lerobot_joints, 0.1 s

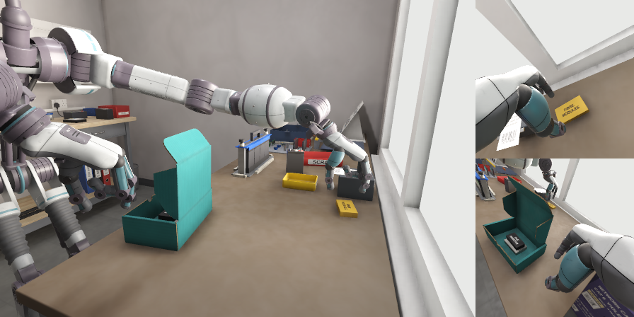R joints 129 54 -121 109 102 -31 10, 681 -137 156, -17 20 -97, 75 66 0, 31, tips 21 23 154, 22 93 155, 8 54 93. L joints 95 31 -65 42 49 -55 32, 1025 424 72, -1 0 -100, -95 -32 1, 46, tips 21 -12 153, 21 -104 155, 9 -54 93. Torso joints 472. Base. Camera 1136 -410 364, -50 83 -26, 86 52 0
{"right_j1.pos": 128.6, "right_j2.pos": 53.9, "right_j3.pos": -120.6, "right_j4.pos": 109.1, "right_j5.pos": 101.6, "right_j6.pos": -30.6, "right_j7.pos": 10.1, "right_grip.pos": 26, "right_thumb_x.pos": 21.2, "right_thumb_y.pos": 22.7, "right_thumb_z.pos": 153.5, "right_index_x.pos": 21.6, "right_index_y.pos": 93.2, "right_index_z.pos": 154.7, "right_middle_x.pos": 8.4, "right_middle_y.pos": 54.2, "right_middle_z.pos": 93.0, "left_j1.pos": 94.5, "left_j2.pos": 31.0, "left_j3.pos": -64.5, "left_j4.pos": 41.7, "left_j5.pos": 48.8, "left_j6.pos": -55.4, "left_j7.pos": 32.4, "left_grip.pos": 39, "left_thumb_x.pos": 21.0, "left_thumb_y.pos": -12.4, "left_thumb_z.pos": 153.1, "left_index_x.pos": 21.3, "left_index_y.pos": -103.7, "left_index_z.pos": 154.7, "left_middle_x.pos": 8.7, "left_middle_y.pos": -54.1, "left_middle_z.pos": 92.7, "t1.pos": 471.7, "forward.pos": 0.0, "left.pos": 0.0, "turn_left.pos": 0.0}

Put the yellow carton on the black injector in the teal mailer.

{"right_j1.pos": 128.7, "right_j2.pos": 53.9, "right_j3.pos": -120.7, "right_j4.pos": 109.2, "right_j5.pos": 101.3, "right_j6.pos": -30.6, "right_j7.pos": 10.5, "right_grip.pos": 26, "right_thumb_x.pos": 21.5, "right_thumb_y.pos": 22.1, "right_thumb_z.pos": 153.0, "right_index_x.pos": 21.5, "right_index_y.pos": 93.1, "right_index_z.pos": 154.7, "right_middle_x.pos": 8.3, "right_middle_y.pos": 54.3, "right_middle_z.pos": 93.4, "left_j1.pos": 93.6, "left_j2.pos": 28.4, "left_j3.pos": -64.8, "left_j4.pos": 39.0, "left_j5.pos": 47.6, "left_j6.pos": -53.4, "left_j7.pos": 33.3, "left_grip.pos": 39, "left_thumb_x.pos": 21.1, "left_thumb_y.pos": -12.5, "left_thumb_z.pos": 153.1, "left_index_x.pos": 21.4, "left_index_y.pos": -103.5, "left_index_z.pos": 154.7, "left_middle_x.pos": 8.6, "left_middle_y.pos": -54.3, "left_middle_z.pos": 92.5, "t1.pos": 471.7, "forward.pos": 0.0, "left.pos": -0.2, "turn_left.pos": 0.0}
